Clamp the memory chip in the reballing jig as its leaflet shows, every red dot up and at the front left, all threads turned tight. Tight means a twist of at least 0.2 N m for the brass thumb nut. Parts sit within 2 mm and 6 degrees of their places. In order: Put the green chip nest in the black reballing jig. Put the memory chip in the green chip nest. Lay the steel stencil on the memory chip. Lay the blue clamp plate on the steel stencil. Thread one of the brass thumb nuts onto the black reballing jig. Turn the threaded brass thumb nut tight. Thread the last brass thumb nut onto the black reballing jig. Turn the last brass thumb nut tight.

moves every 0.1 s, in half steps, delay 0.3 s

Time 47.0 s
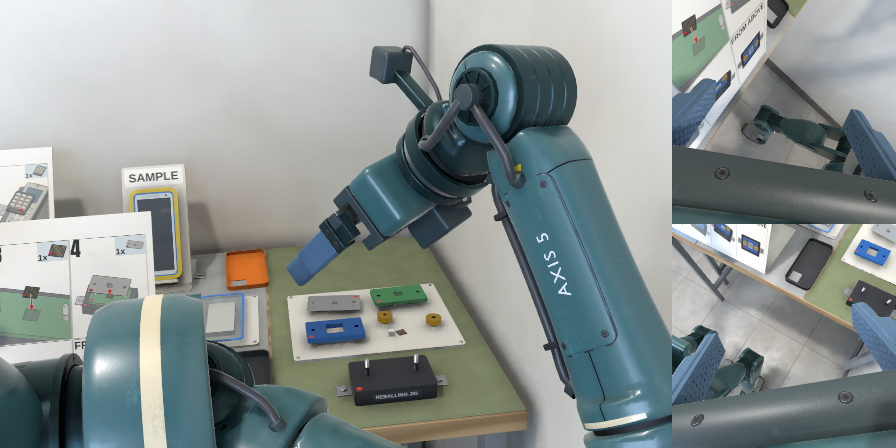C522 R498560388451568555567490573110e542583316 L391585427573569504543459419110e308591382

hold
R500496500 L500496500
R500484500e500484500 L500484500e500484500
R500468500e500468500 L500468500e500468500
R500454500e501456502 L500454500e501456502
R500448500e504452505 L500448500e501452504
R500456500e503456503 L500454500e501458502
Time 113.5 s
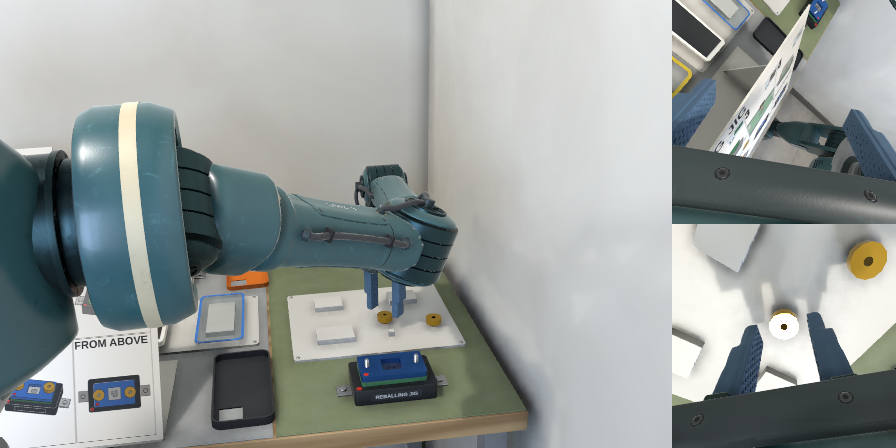C522 R514641503499600501578502438039e518577428 L382558461573569504543459419110e299565416

hold
hold
R500500500500500500460
hold
hold
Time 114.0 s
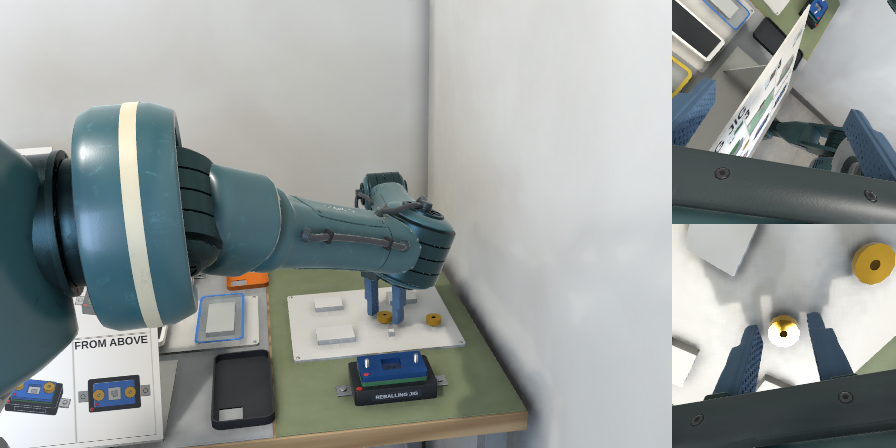C522 R514643503499600501578502438039e517578428 L382558461573569504543459419110e299565416

hold
hold
hold
R500486500
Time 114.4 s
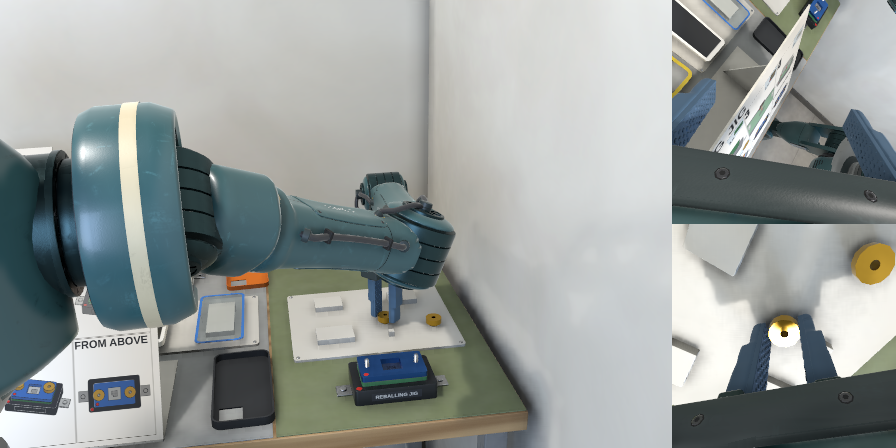C522 R514643503499600501578501438025e517578428 L382558461573569504543459419110e299565416

R501460502
R500438492500490500500
R495430474500470500500
R492446459500450500500
R489472449498438501500
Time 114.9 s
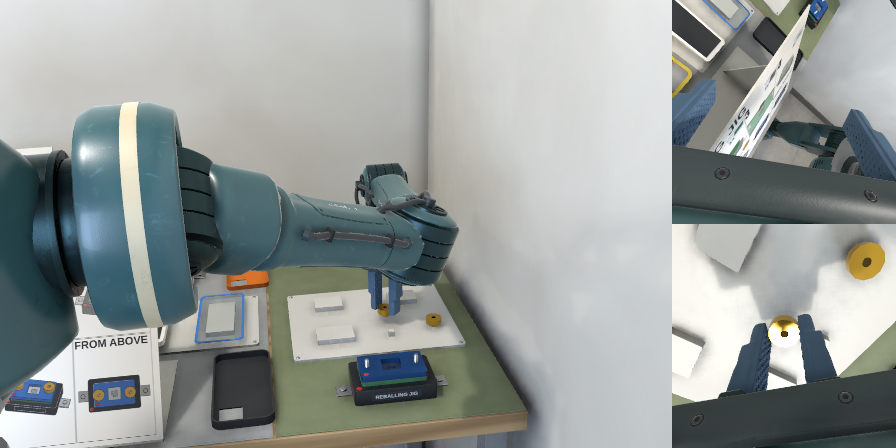C522 R514635503499600501580501440025e519575427 L382558461573569504543459419110e299565416

R488494445498434501500
R488502445498434501500
R487502443500434500500
R487500443500434500500
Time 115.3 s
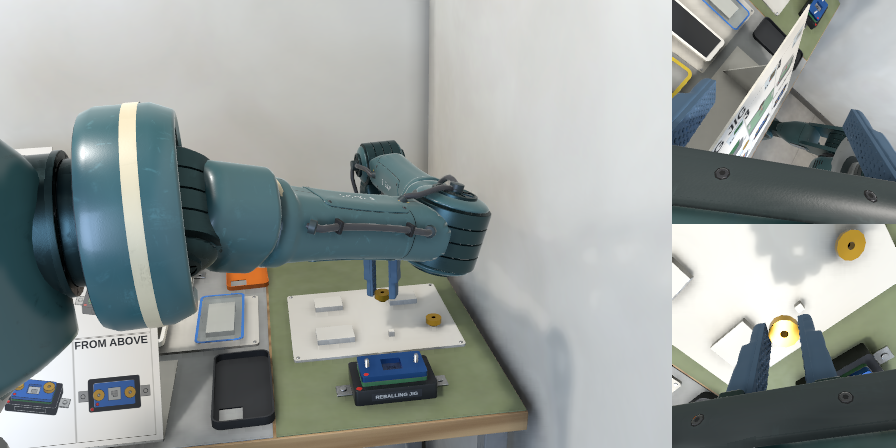C522 R511628491499600501599501483025e527570419 L382558461573569504543459419110e299565416

R488500445498432501500
R488500445498432501500
R488502445501434502500
R490500445501434502500
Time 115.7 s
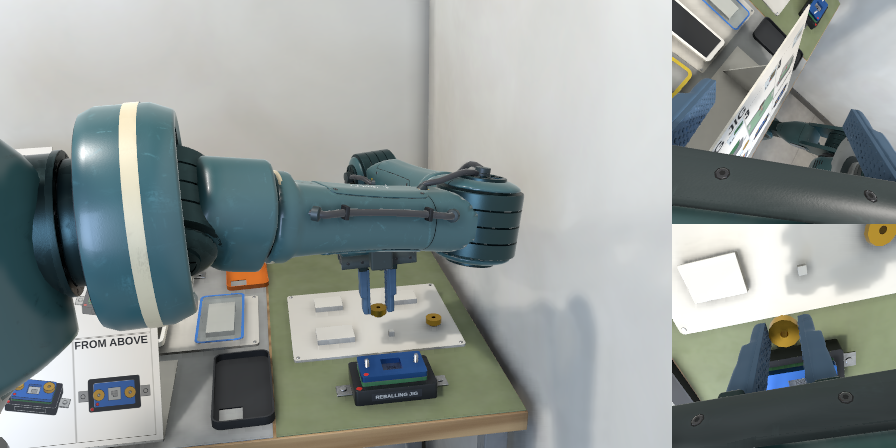C522 R509628481500600501597500526025e533563410 L382558461573569504543459419110e299565416

R488500445498434501500
R488500445498432501500
R489502447500436500500
R490500451501442502500
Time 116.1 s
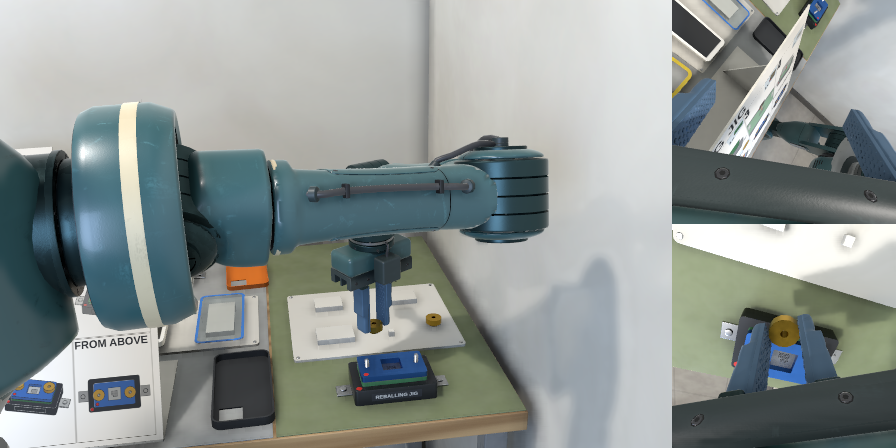C522 R507629469499600501573500568025e537553403 L382558461573569504543459419110e299565416

R493504460500454500500
R495510474500470500500
R496514487498484501500
hold
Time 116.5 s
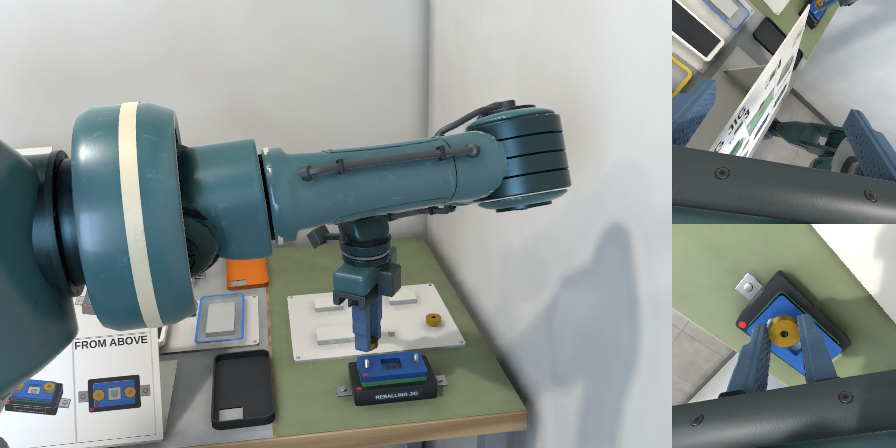C522 R505629459499600501539499592025e538544398 L382558461573569504543459419110e299565416

R500502500500498500500
hold
hold
hold
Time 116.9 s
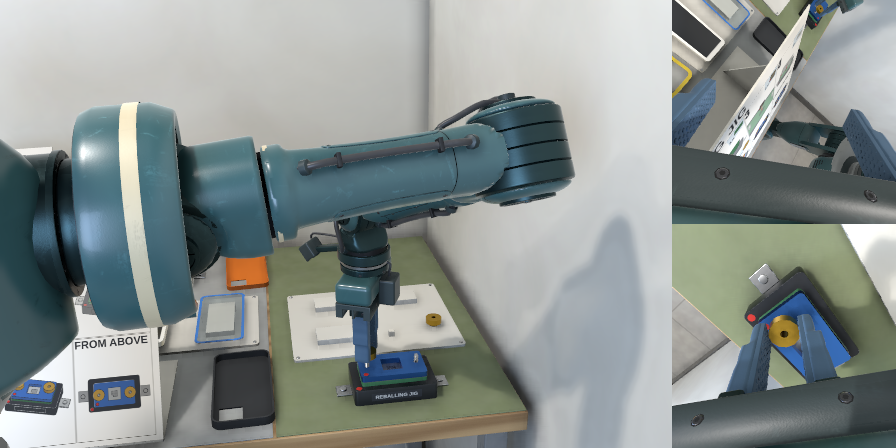C522 R504631457499600501532500595025e538543398 L382558461573569504543459419110e299565416

R502504501
R501506502
R500508500
R500510500
R500512500
R500510500
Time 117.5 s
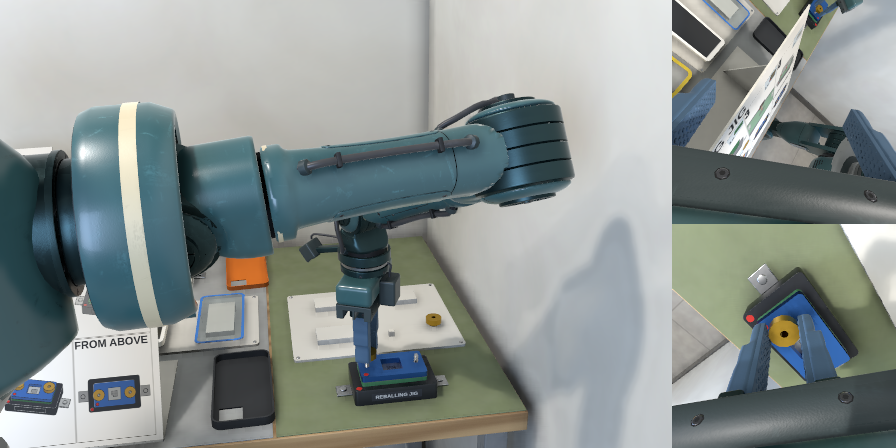C522 R504632458499600501532500595025e538544398 L382558461573569504543459419110e299565416

hold
R500500500
hold
hold
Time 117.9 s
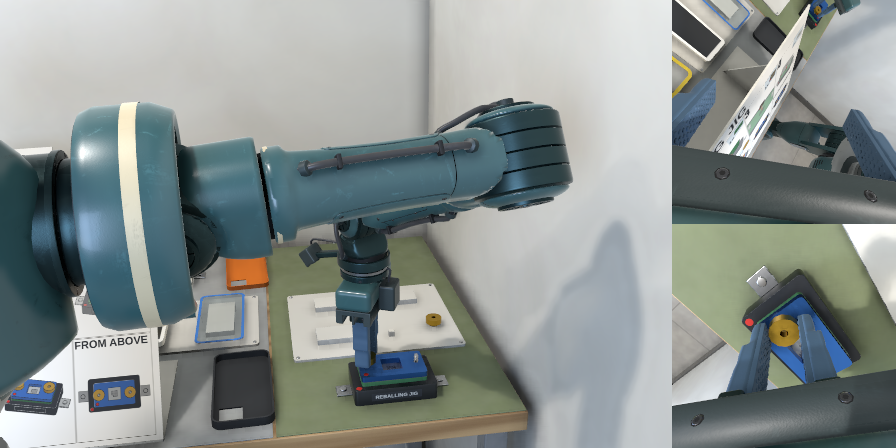C522 R504633458499600501532500595025e538545399 L381558461573569504543459419110e299565416

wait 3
R502500499500520500500
R502500499500542500500
R502500499500570500500
R502500499500590500500
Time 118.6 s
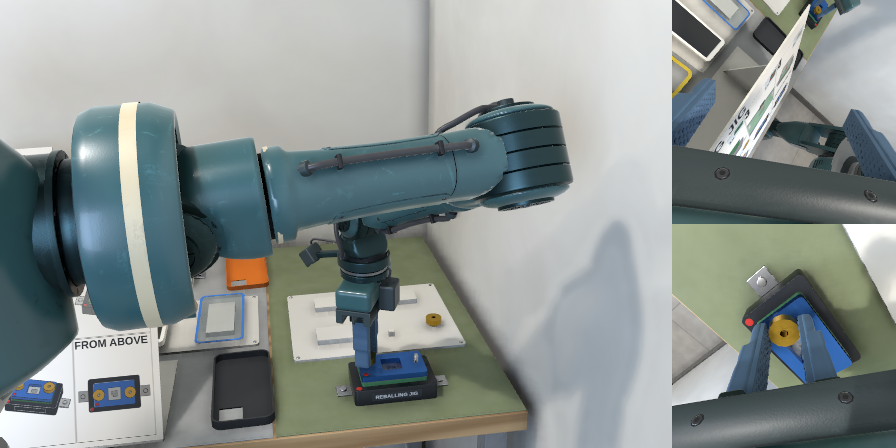C522 R504633458499600501533500594025e538545399 L382558461573569504543459419110e299565416

R502500499500602500500
R502500499500604500500
R502500499500604500500
R502500499500604500500
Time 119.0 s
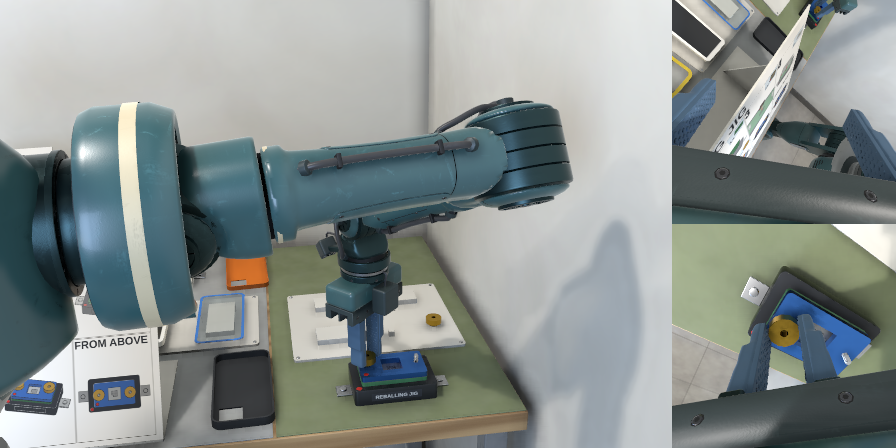C522 R504633458499600501577500564025e538545399 L381558461573569504543459419110e299565416

R502500499500604500500
R502500499500602500500
R500500500500602500500
R500500500498604501500
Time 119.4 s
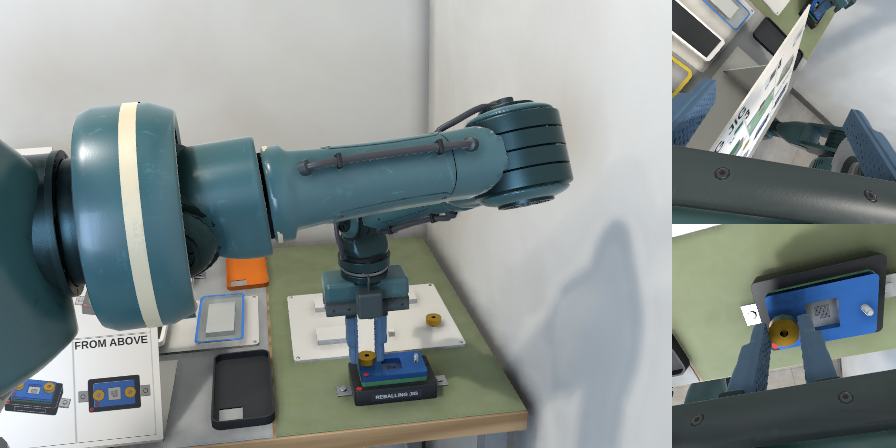C522 R504633458499600501600501494025e538544399 L382558461573569504543459419110e299565416

R500500500500604500500
R500500500500604500500
R500500500500602500500
R500500500500602500500
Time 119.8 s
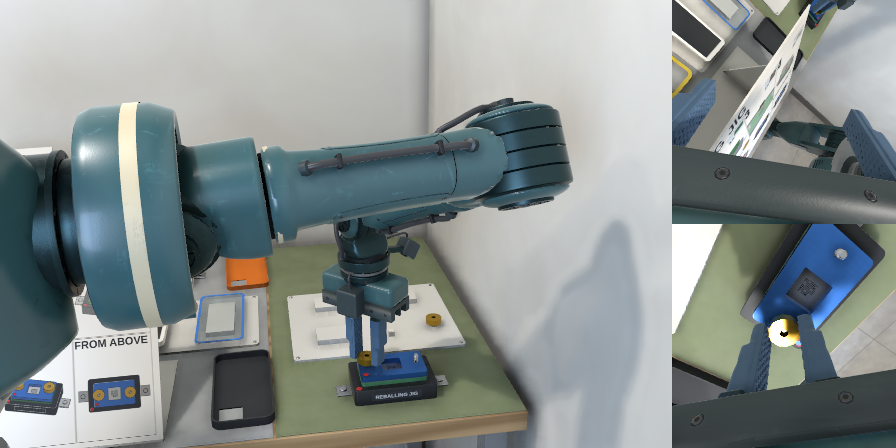C522 R504633458499600500569501427025e538545399 L382558461573569504543459419110e299565416

R500500500500604500500
R500500500500604500500
R500500500500604500500
R500500500500596500500
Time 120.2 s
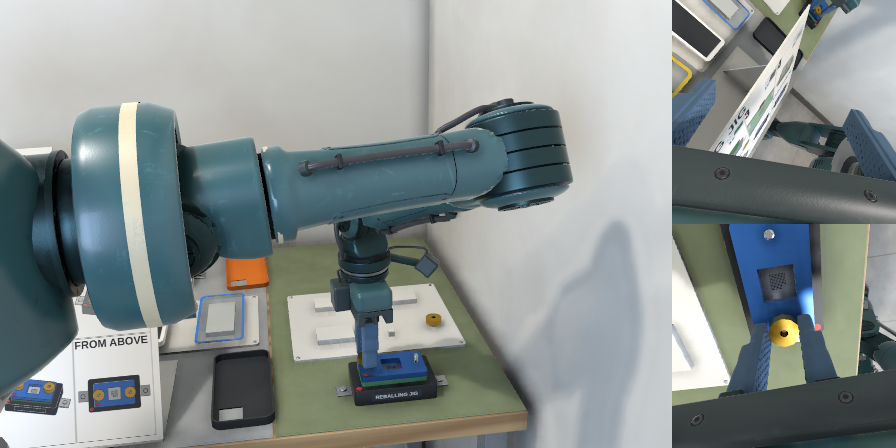C522 R504633458499600500501500400025e538545399 L382558461573569504543459419110e299565416

R500500500500562500500
hold
R500500500500504500500
hold
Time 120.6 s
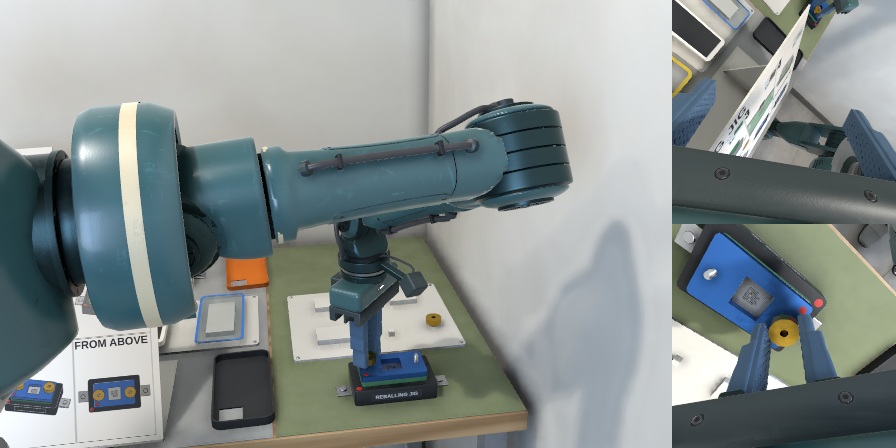C522 R504633457499600500436500423025e538545399 L382558461573569504543459419110e299565416

R500500500500498500510
R500500500500484500507
R500500500500466500500
R500500500500434500500
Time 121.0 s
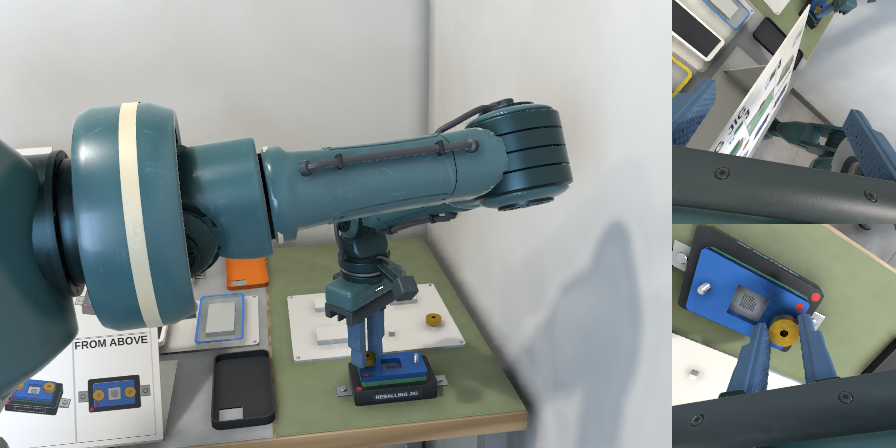C522 R504633457499600500433500426028e538545399 L382558461573569504543459419110e299565416

R500500500500406500500
R500500500500392500500
R500500500500390500500
R500500500500390500500
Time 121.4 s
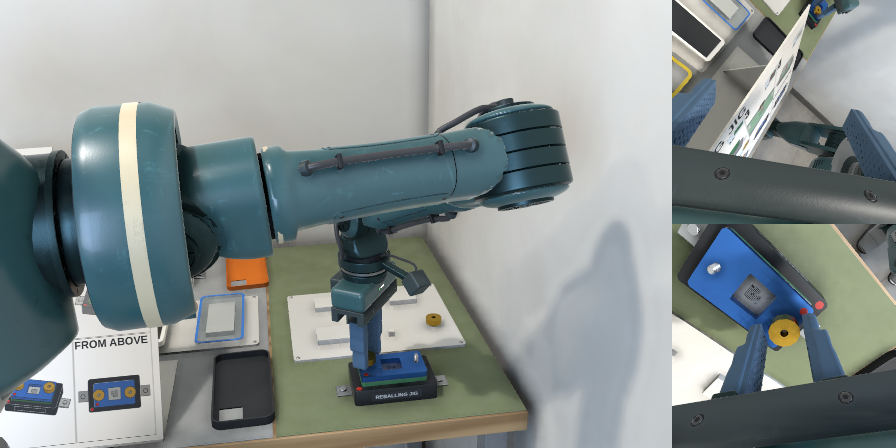C522 R504633458499600500472500404032e538545399 L382558461573569504543459419110e299565416

R500500500500390500500
R500500500500390500500
R500500500500390500500
R500500500500388500500
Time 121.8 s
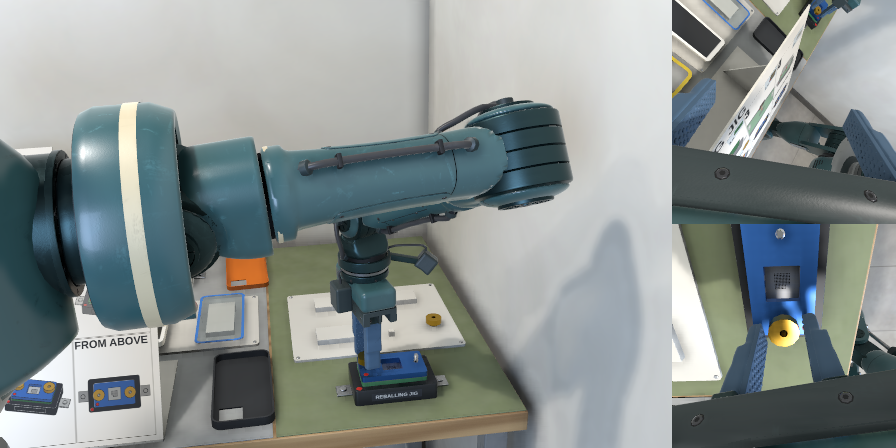C522 R504633457499600500549501413032e538544399 L382558461573569504543459419110e299565416

R500500500500388500500
R500500500500390500500
R500500500500390500500
R500500500500390500500
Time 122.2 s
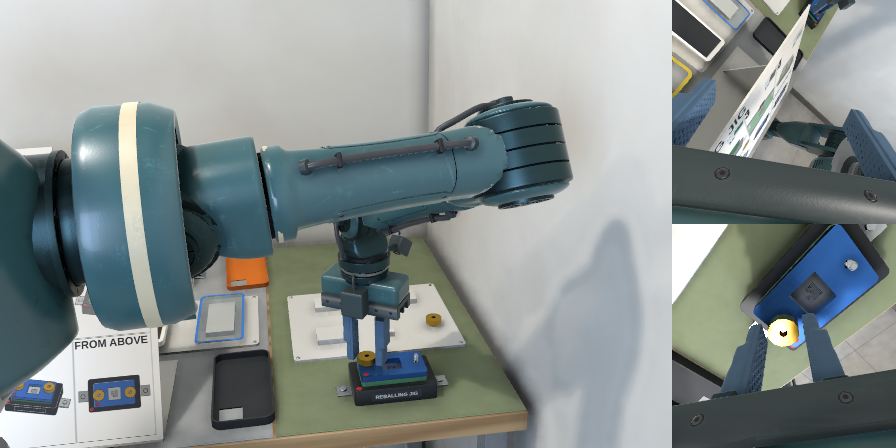C522 R504633458499600501597501475032e538544399 L382558461573569504543459419110e299565416

R500500500500390500500
R500500500500390500500
R500500500500390500500
R500500500500388500500
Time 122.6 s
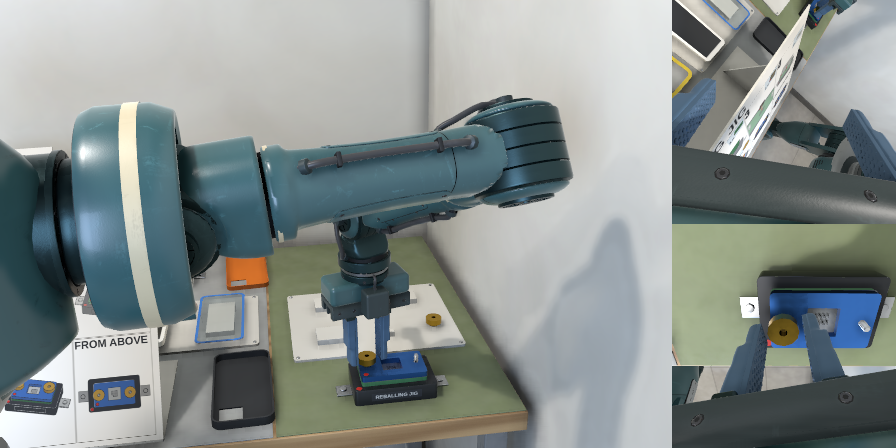C522 R504633457499600501585500552032e538544399 L382558461573569504543459419110e299565416

R500500500500388500500
R500500500500390500500
R500500500500390500500
R500500500500390500500
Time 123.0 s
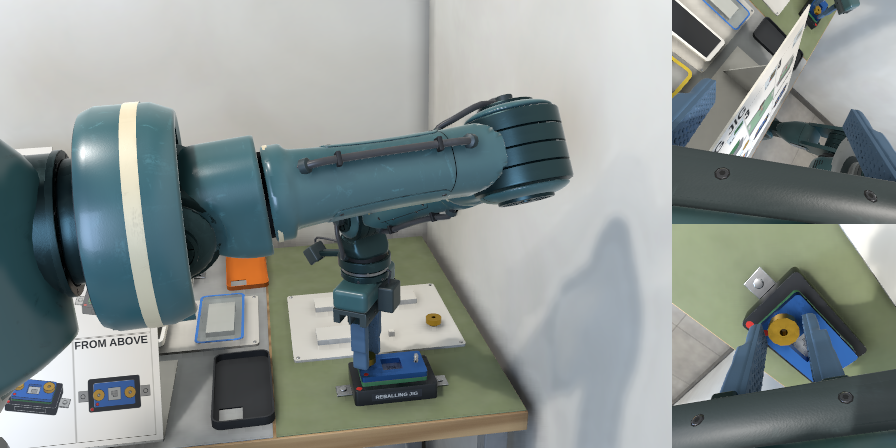C522 R504633457499600501521499598032e538544399 L382558461573569504543459419110e299565416

R500500500500390500500
R500500500500390500500
R500500500500390500500
R500500500500388500500e501508498
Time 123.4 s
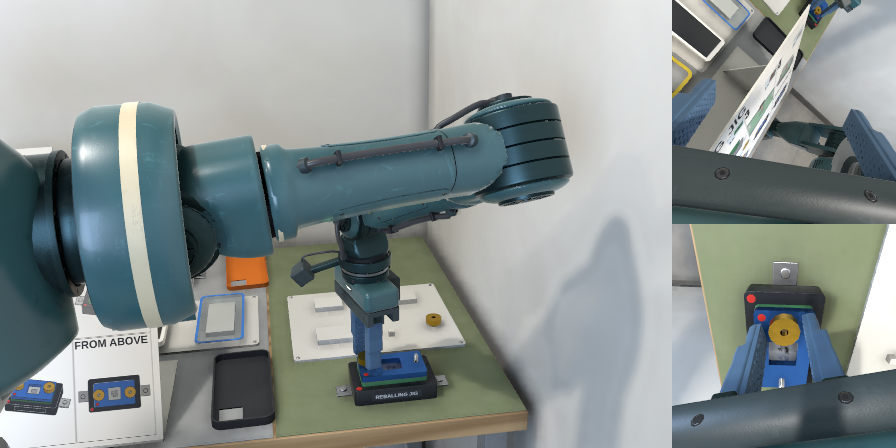C522 R504633457499600501445499584032e538544399 L382558461573569504543459419110e299565416

R500500500500388500500
R500500500500390500500
R500502500499398498500
R500500500500434500500
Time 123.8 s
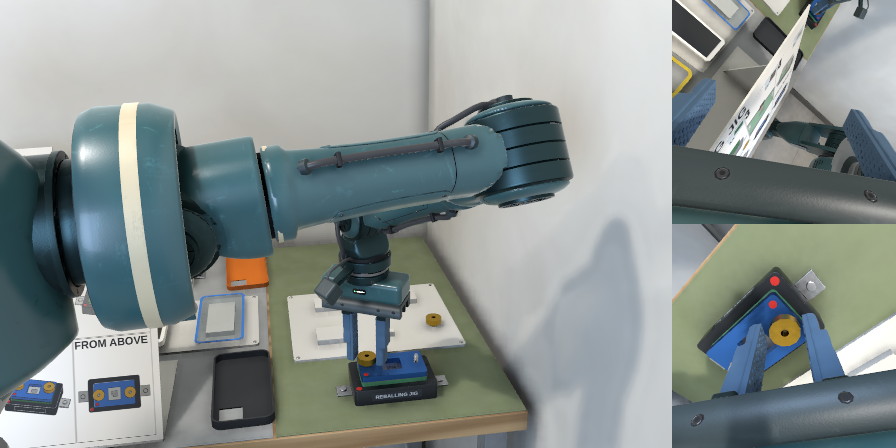C522 R504633458498600501402498518032e538544399 L382559461573569504543459419110e299565416

R500500500500474500500
hold
hold
R500500500500506500468
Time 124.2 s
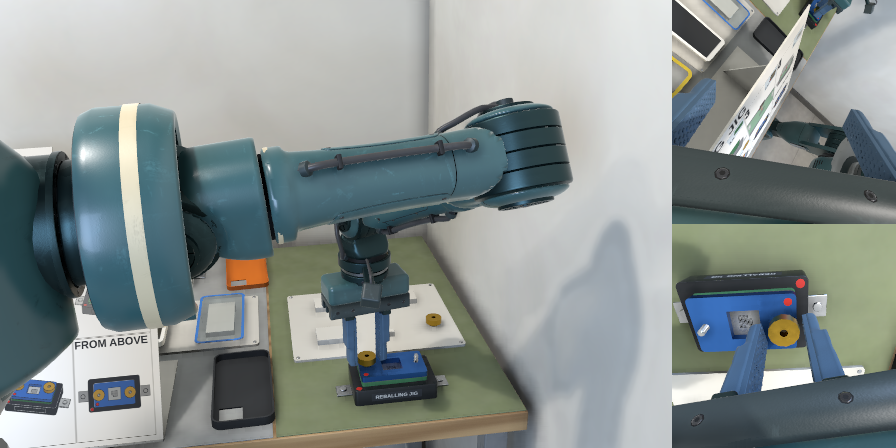C522 R504633457499600500405499469032e538544399 L382558461573569504543459419110e299565416

R500500500500518500500
R500500500500554500500
R500500500500590500500
R500500500500610500500
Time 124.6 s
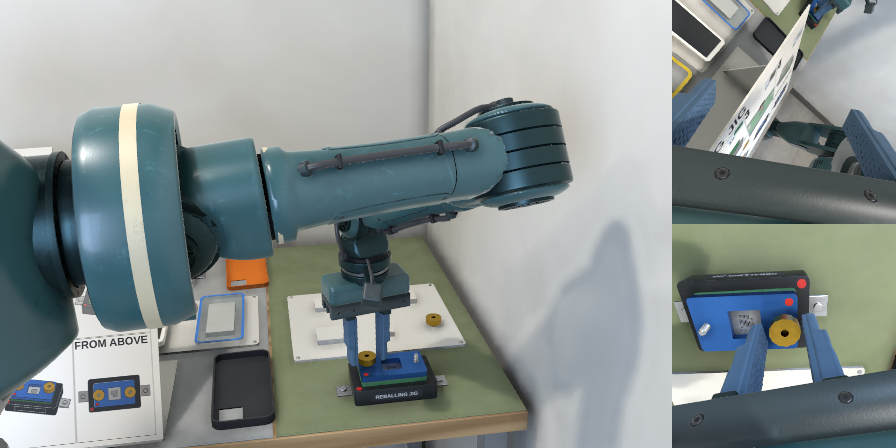C522 R504633457499600500403499475025e538545399 L382558461573569504543459419110e299565416

R500500500500612500500
R501500502500612500500
R501500502500612500500
R501500502500614500500
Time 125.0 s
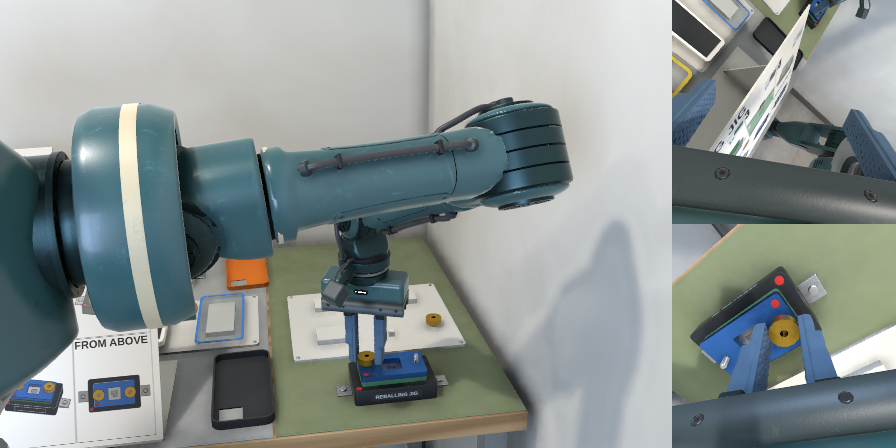C522 R504633457499600500411499545025e538545399 L382558461573569504543459419110e299565416

R502500499500612500500
R502500499500612500500
R502500499500612500500
R502500499500614500500
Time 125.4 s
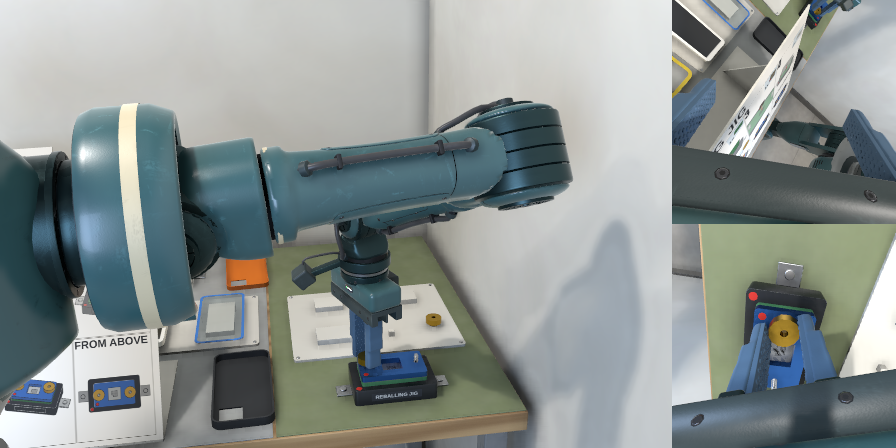C522 R504633457498600501471499596025e538544399 L382558461573569504543459419110e299565416

R502500499499612498500
R502500499499612498500
R502500499500612500500
R502500499500612500500
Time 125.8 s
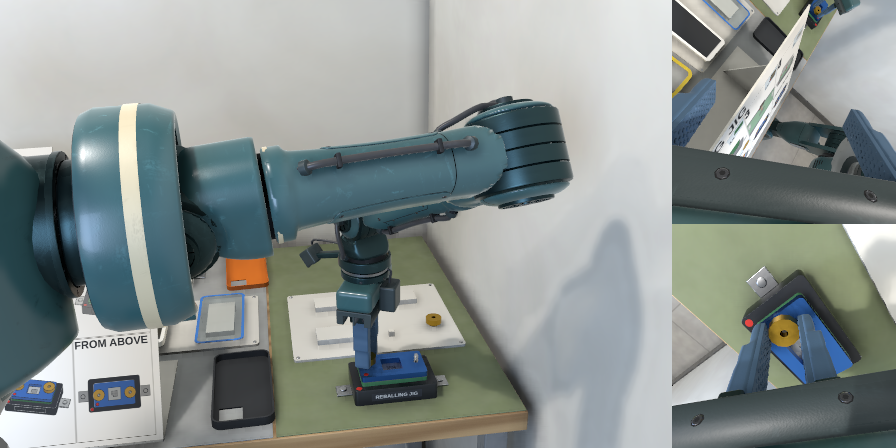C522 R504633458499600501558500581025e538544399 L382558461573569504543459419110e299565416

R502500499500614500500
R502500499500614500500
R502500499498612501500
R502500499498612501500
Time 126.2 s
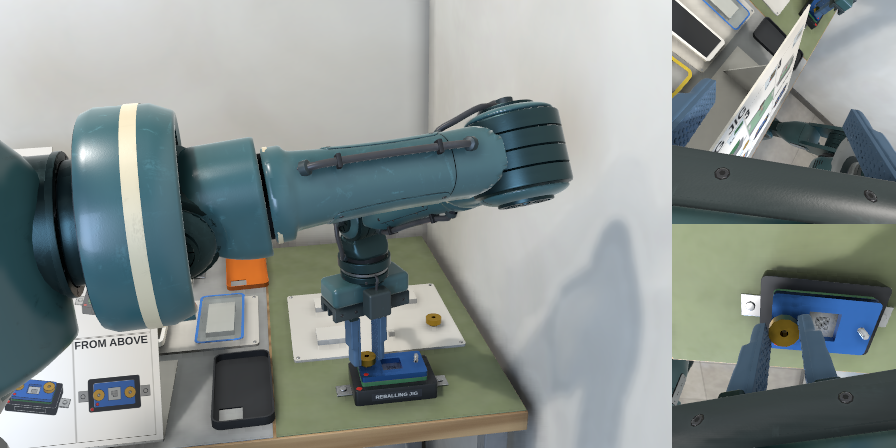C522 R504633458499600501597501523025e538544399 L382558461573569504543459419110e299565416

R500500500500612500500
R500500500499612498500
R500500500500612500500
R500500500500614500500
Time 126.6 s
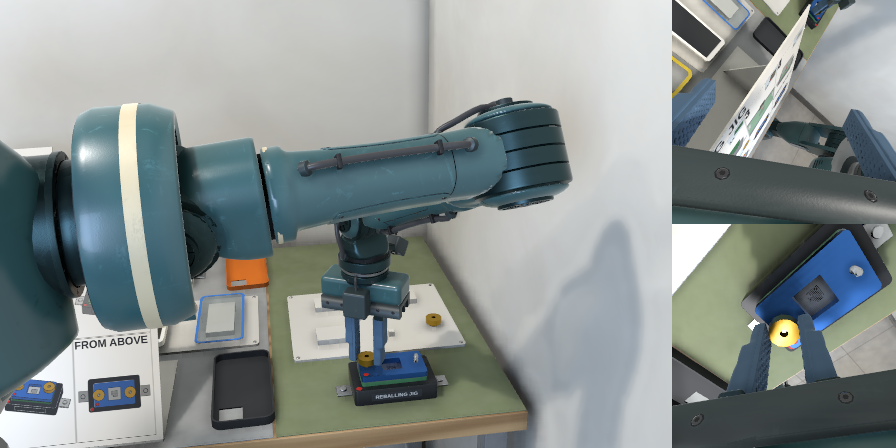C522 R504634458499600501583501445025e538545399 L382558461573569504543459419110e299565416

R500500500500612500500
R500500500500612500500
R500500500500614500500
R500500500500612500500
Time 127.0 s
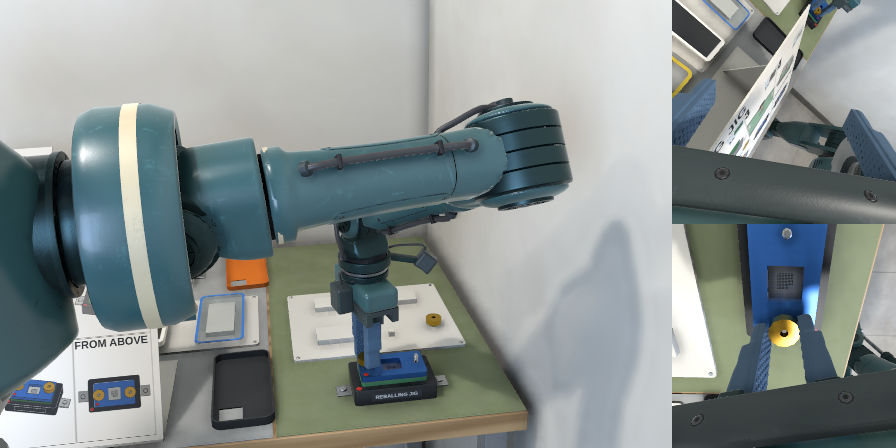C522 R504634458499600500517501401025e538545399 L382558461573569504543459419110e299565416

R500500500500606500500
R500500500500568500500
hold
hold
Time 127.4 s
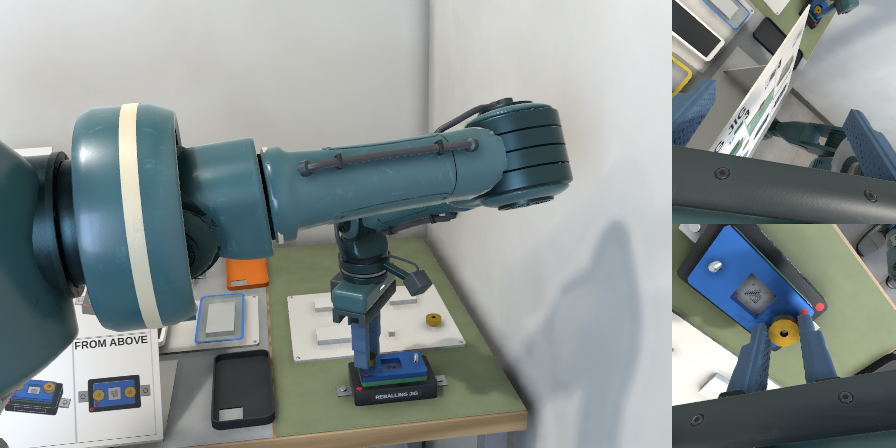C522 R504634457499600500441500419025e538545399 L382558461573569504543459419110e299565416

R500500500500500500500
R500500500500498500510
R500500500500484500507
R500500500500466500500
R500500500500434500500
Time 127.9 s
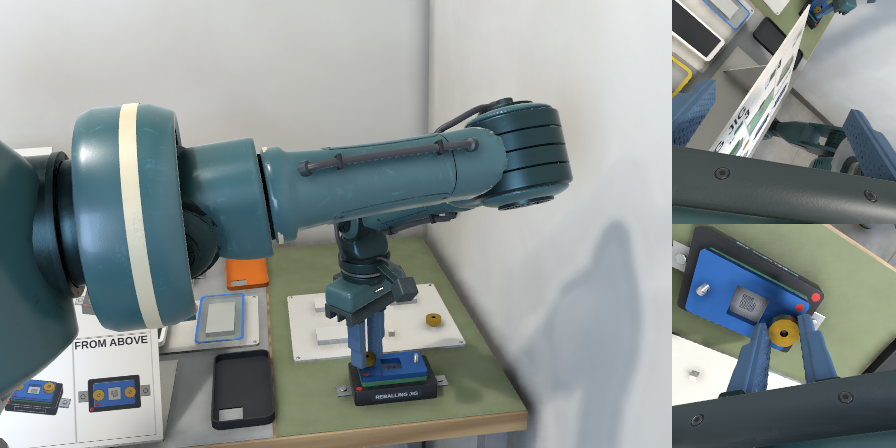C522 R504634457499600500433500426025e538545399 L382558461573569504543459419110e299565416

R500500500500406500500
R500500500500392500500
R500500500500390500500
R500500500500390500500
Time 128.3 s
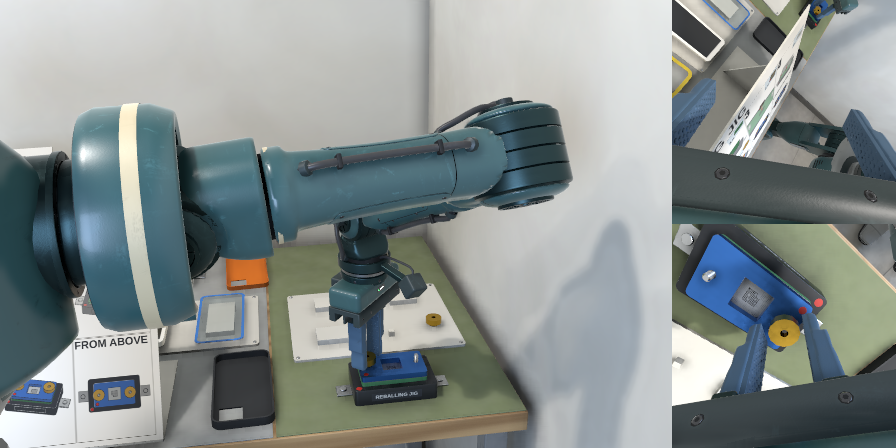C522 R504634457499600500471500404032e538545399 L382558461573569504543459419110e299565416

R500500500500390500500
R500500500500390500500
R500500500500388500500
R500500500500388500500
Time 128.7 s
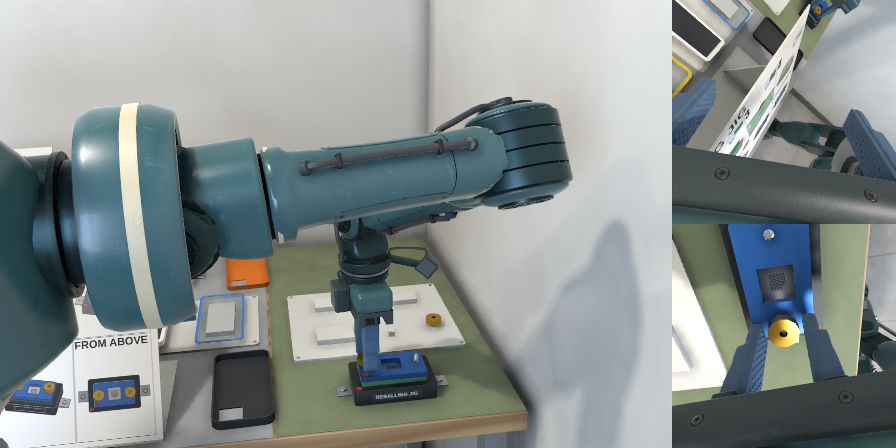C522 R504634457499600500539501408032e538544399 L382558461573569504543459419110e299565416

R500500500500390500500
R500500500500390500500
R500500500500390500500
R500500500500390500500
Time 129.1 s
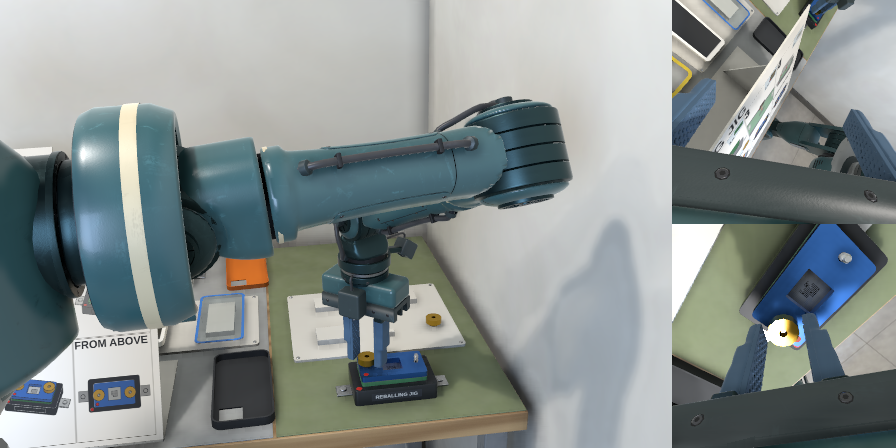C522 R504634457499600500594501465032e538544399 L382558461573569504543459419110e299565416

R500500500500390500500
R500500500500388500500
R500500500500388500500e503504495
R500500500500390500500
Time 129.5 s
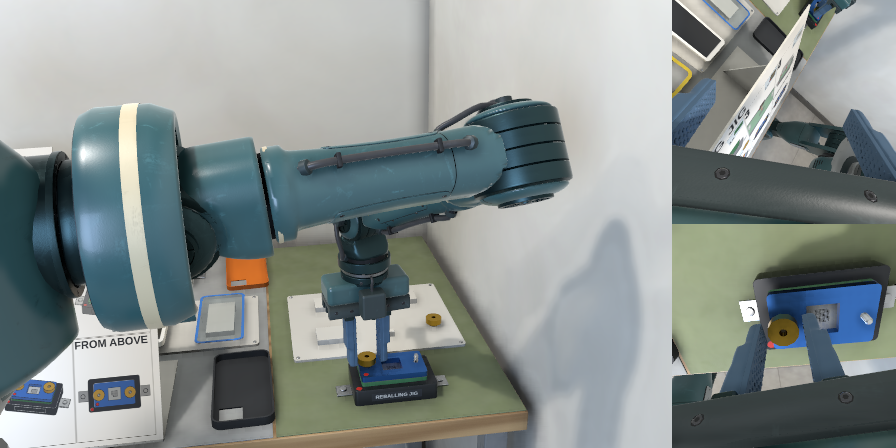C522 R504634457499600501591500542032e538544399 L382558461573569504543459419110e299565416

R498500501500390500500
R500500500500390500500
R500500500500390500500
R500500500500390500500
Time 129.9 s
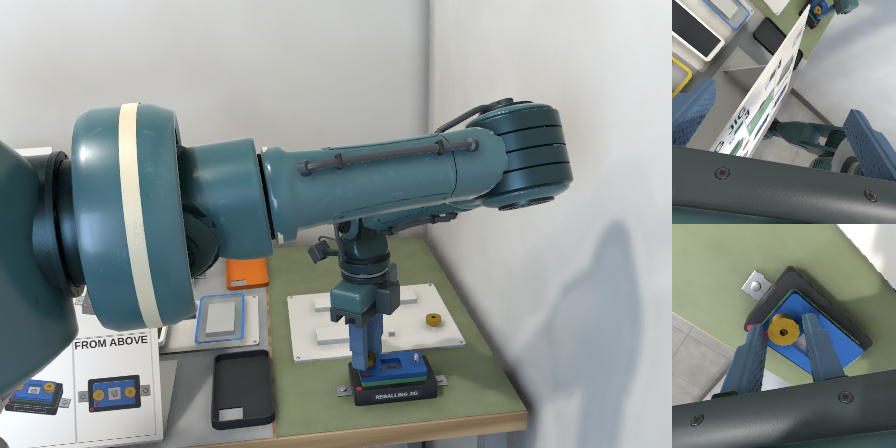C522 R504634457499600501532499595032e538545399 L382558461573569504543459419110e299565416

R500500500498388501500
R500500500498388501500
R500500500500390500500
R500500500500390500500
